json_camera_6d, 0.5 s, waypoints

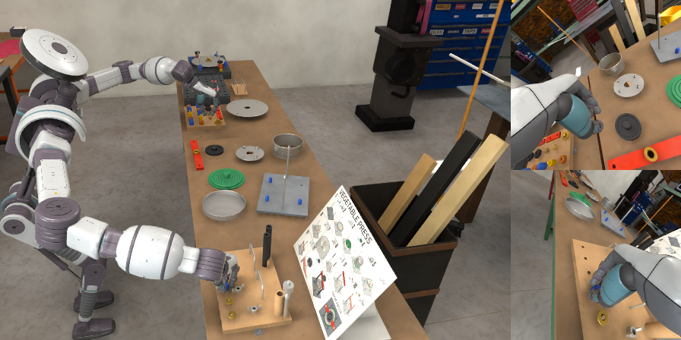R -101 385 1394, 1 82 57, 38 -53 76, 9, tips 22 42 153, 30 71 155, 5 72 154. L -242 -298 2137, -2 84 54, -95 15 -27, 16, tips 21 -40 153, 30 -76 154, 6 -77 154. Base. Camera 1107, 3 -84 -54
{"right": {"position": [-0.101, 0.385, 1.394], "rotation": [-0.923, -0.207, 0.324, 0.384, -0.529, 0.757], "gripper": 0.009, "thumb": [0.022, 0.042, 0.153], "index": [0.030, 0.071, 0.155], "middle": [0.005, 0.072, 0.154]}, "left": {"position": [-0.242, -0.298, 2.137], "rotation": [0.308, 0.517, -0.798, -0.951, 0.148, -0.271], "gripper": 0.016, "thumb": [0.021, -0.040, 0.153], "index": [0.030, -0.076, 0.154], "middle": [0.006, -0.077, 0.154]}, "base": [0.000, 0.000, 0.000]}

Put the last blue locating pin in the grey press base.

{"right": {"position": [-0.104, 0.337, 1.401], "rotation": [-0.907, -0.226, 0.356, 0.421, -0.519, 0.744], "gripper": 0.000, "thumb": [0.023, 0.056, 0.149], "index": [0.030, 0.062, 0.152], "middle": [0.006, 0.068, 0.152]}, "left": {"position": [-0.242, -0.298, 2.137], "rotation": [0.308, 0.517, -0.798, -0.951, 0.148, -0.271], "gripper": 0.016, "thumb": [0.022, -0.040, 0.153], "index": [0.030, -0.076, 0.154], "middle": [0.006, -0.077, 0.154]}, "base": [0.000, 0.000, 0.000]}
